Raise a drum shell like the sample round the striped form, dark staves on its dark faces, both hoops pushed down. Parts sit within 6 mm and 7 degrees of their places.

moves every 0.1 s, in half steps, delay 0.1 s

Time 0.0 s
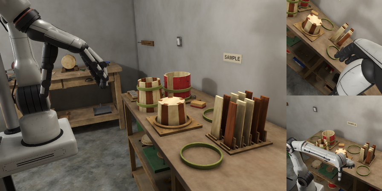C517 R448535401500600500589500545136t521485675i530648677m506649678r482650673l460647646e375471473

hold
B504502498
B514507491
B528513483
B540518476
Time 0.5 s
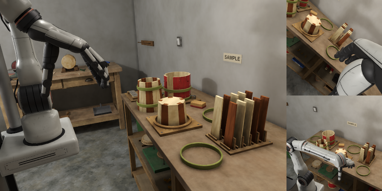C517 R450535402501600500590499544136t521484675i530648677m506649678r482650673l460647646e377471475

B549521471
B553523469
B551523470
B546520472
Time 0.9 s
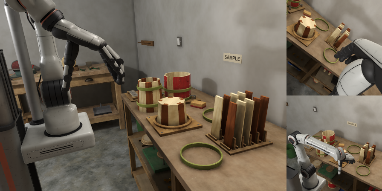C517 R461535414501600500593500536136t521484675i530648677m506649678r482650673l460647646e394471491

R498500498 B538516477
B525511485
B511506492
hold
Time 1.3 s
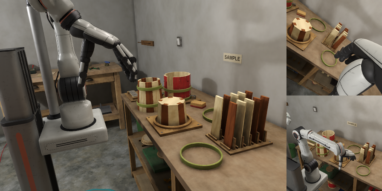C517 R470535421500600499595500530136t521484675i530648677m506649678r482650673l460647646e408471504

hold
hold
hold
hold
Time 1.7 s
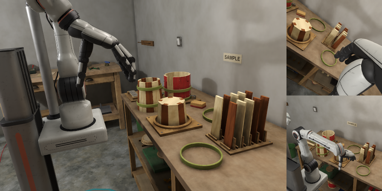C517 R469535420500600500596500530136t521484675i530648677m506649678r482650673l460647646e409471504

hold
Ri501500500m501500500r500478502l501493503
Ri503500500m502500500r501439488l503462509
Rm503500500r503412448l509419487
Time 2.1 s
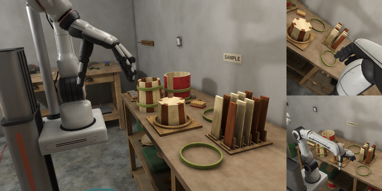C517 R469535421500600500596500530136t521485675i530648677m506649678r482636674l461642648e409471504

Ri503501500r503434425l509417448
Rr502472438l505451435
Rr501497471l501489457
Rl501503482
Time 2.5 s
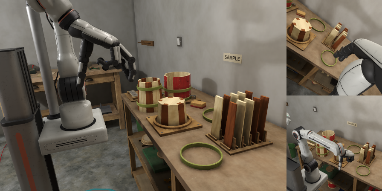C517 R469535421500600500596500530136t521484675i534649677m509649678r485557599l469553596e409471504

Rt500501501i500498501m500498500r501500497l501502493
R508500502t500507502i500493501m500493500
R518500505t500511502i500488501m500488500
R536498507t500511501i500489500m500488500
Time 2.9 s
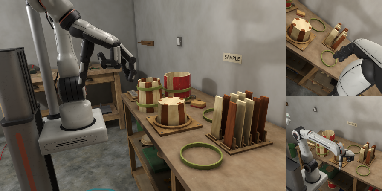C517 R470535421500600500596500530134t521488676i534642679m509645678r486557594l470555585e409471504

R550498510t500510500i500490500m500488500
R562500512t500509499i500490499m500488500
R568500514t500510500i500489500m500488500
R572502514t500510500i500489500m500488500
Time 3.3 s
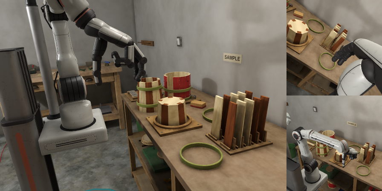C517 R481535423499600500595501530104t522502677i534628678m509628678r486557594l470555585e407471501

R574504514t500511500i500488500m500488500
R574506514t500510500i500489500m500488500
R574506514t500509500i500488500m500488500
R574508514t500510500i500488500m500488500
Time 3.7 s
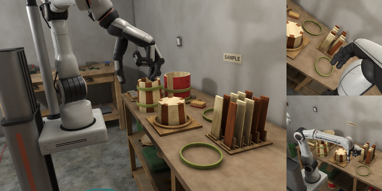C517 R497536426499600500595501530077t521515677i534613678m509613678r486557594l470555585e408470495

R574510514t500510500i500488500m500488500
R574510514t500510500i500487500m500488500
R572512514t500510500i500487500m500488500
R574514514t500511500i500488500m500488500
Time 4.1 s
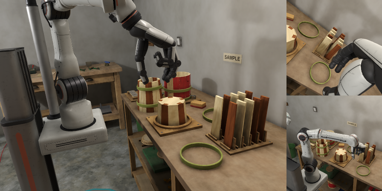C517 R513539429499600500595501530050t521527677i534597678m509598678r486557594l470555585e412469488

R574516514t500511500i500494500m500495500
R572516514t500512500i500497500m500496500
R572518514t500502499i500498499m500498499
R572520514t501511497i499493498m500492498r499501497l501500497
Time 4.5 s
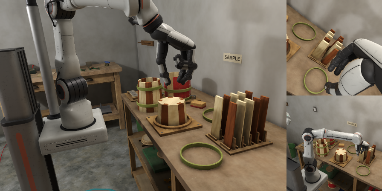C517 R530543432499600500595501530027t522540677i534589678m509589678r486557594l470555585e419469482

R570520514t500503500i500499500m500499500r500501500l501500500
R570522514t500508499i500498500m500498500r500500499l500500499
R570524514t499496501i500503501m500504501r500500502l500500501
R570524512t499500500
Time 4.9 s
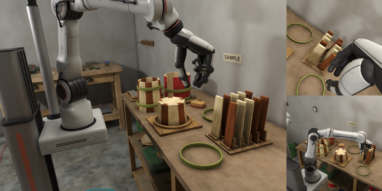C517 R545548435499600500595501530018t522546676i534585678m509586677r486557593l470555584e428471476

R570526512
R570528514
R568528514t500500501
R568528514
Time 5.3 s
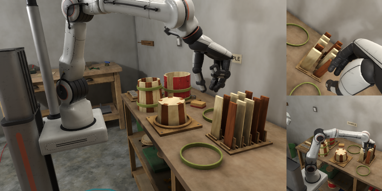C517 R561553438499600500595501530021t521545676i533587678m509588678r486557594l470555584e440474472

R566528512
R564530512
R560528512
R548524510500502498500
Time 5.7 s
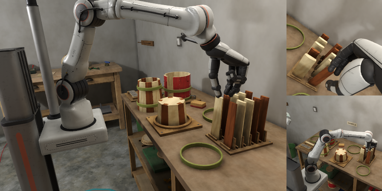C517 R575560441499600500595501530022t521545677i533587678m509588678r486557594l470555584e452479468

R538520507
R526512505
R516506503
R506502502
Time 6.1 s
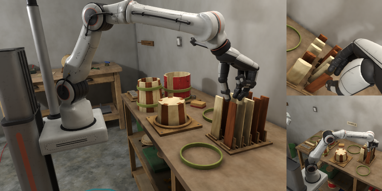C517 R584564443499600500596501529022t521545677i533587678m509588678r486557594l470555584e459484467

hold
R498498500
hold
hold
hold
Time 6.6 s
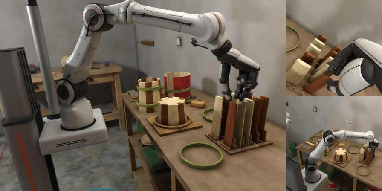C517 R584565443500600500596500529022t521545677i533587678m509588678r486557594l470555584e460484467

hold
R494496500
hold
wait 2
R496504504
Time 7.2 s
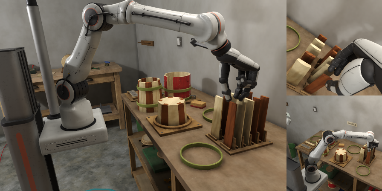C517 R584565443500600500596500529022t521545677i533587678m509588678r486557594l470555584e460484467

R494512506
R494514506
R492512502
R490510498
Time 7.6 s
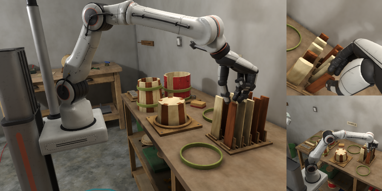C517 R583567443500600500596500529022t521545677i533587678m509588678r486557594l470555584e460484467

R486510496
R482510497
R480512495
R480514495
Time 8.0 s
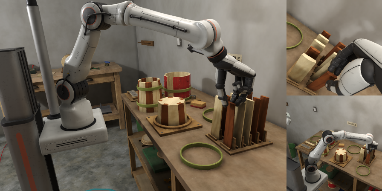C517 R581570443500600500596500529022t521545677i533587678m509588678r486557594l470555584e458483467

R482512495
R488506498
R494500500
hold
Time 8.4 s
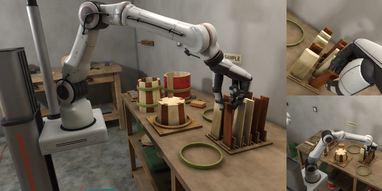C517 R578573442500600500596500529022t521545677i533587678m509588678r486557594l470555584e456482467

hold
Rt500506500i500495500m500495500
hold
Rt500506500i500495500m500495500
Rt500506500i500495500m500495500
Rt500506500i500495500m500495500
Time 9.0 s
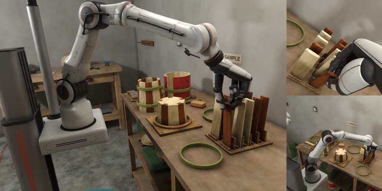C517 R578573442500600500596500529011t521550677i533582678m509584678r486557594l470555584e456482467

Rt500506500i500495500m500495500
Rt500504498i500498499m500499499
Rt501509496i499497498m500497498r500500497l500500498
Rt502515494i499494497m500495496r500500496l501501496
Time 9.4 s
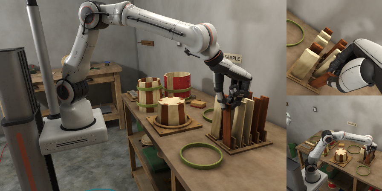C517 R578573442500600500596500529006t521553678i534579679m509580679r486557594l470555584e456482467

Rm500494497r500500496
R498486500i499493498r500500496l501501496
R498466500r500500496l501501497
R496442500r500500496l501501497
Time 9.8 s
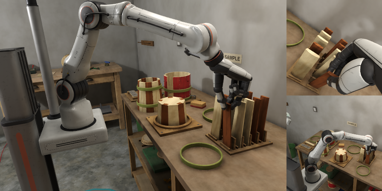C517 R578572442500600500596500529004t522554676i534580678m509580677r486557589l470557580e456482467

R492424500r500501496l500501497
R474434499
R448462496498502500500t501513496r500501496l500501497
R432488506500506502500
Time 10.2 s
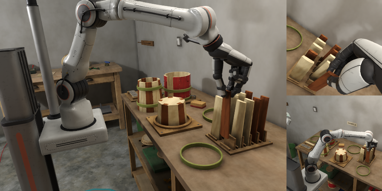C517 R576559441500600500596500529004t522555676i534580678m509581678r486558584l470558576e452480469

R433496526500508502500r499501497l500501497
R439502544500510502500
R438502556500512504500r499502498
R434502560500514504500
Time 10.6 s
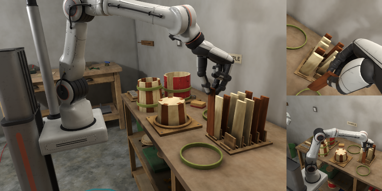C517 R562558446500600500597500523004t522555676i534580678m509581678r486558581l469559573e439473475

R432502560498514502500
R430502562500514502500r500502499
R428502562500514504500
R430502562500514504500
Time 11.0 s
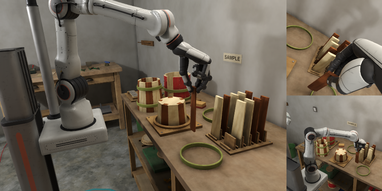C517 R547559459499600499599501512004t522555676i534580678m509581678r486560580l469559573e421469484

R436502556500512504500
R440504554500512504500
R444504550502512504500
R446502548502510504500
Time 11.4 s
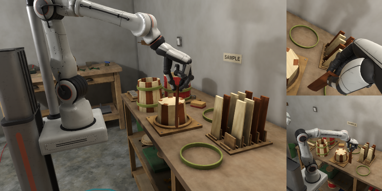C517 R533560472498600499600502501004t522555676i534580678m509581678r486561580l469559572e404470489

R449502544500510504500
R451502544500510504500
R453502544500510502500
R454502545502510502500
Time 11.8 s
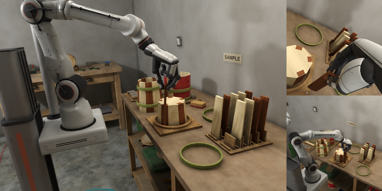C517 R522561481497600500600503494004t522555676i534580678m509581678r486561580l469559572e390472488

R456504545502510504500
R460504545500510504500
R462502545500508502500
R466502547502508502500
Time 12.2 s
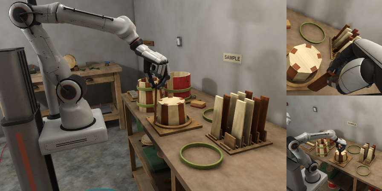C517 R512562491496600500599504486004t522555676i534580678m509581678r486561580l469559572e380476483

R472502551502510504500t502512496i498492497
R478504555502510504500
R484504558502510502500
R490504564502510502500
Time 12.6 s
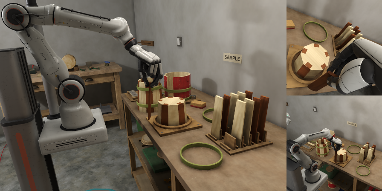C517 R504562503495600501597505477004t522554676i534579678m509581678r486561580l469559572e377478475

R496504570500510504500
R512506560502510504500
R537508541502508502500
R545508518502504502500
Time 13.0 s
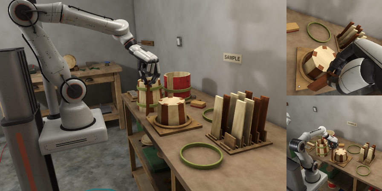C517 R504563517494600501595506469004t522554676i534579678m509580678r486561580l469559572e388474471

R538508499
R522504489
R510500492502500498500
hold
